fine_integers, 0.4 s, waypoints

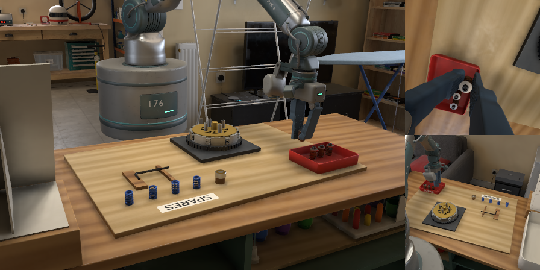R 689 179 88, 0 -1 -100, -100 -2 0, 16. Base. Camera 1463 -563 431, -82 47 -32, 49 87 1
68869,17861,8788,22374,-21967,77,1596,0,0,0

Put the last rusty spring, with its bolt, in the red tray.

69771,18571,8422,22415,-22071,121,0,2,8,1
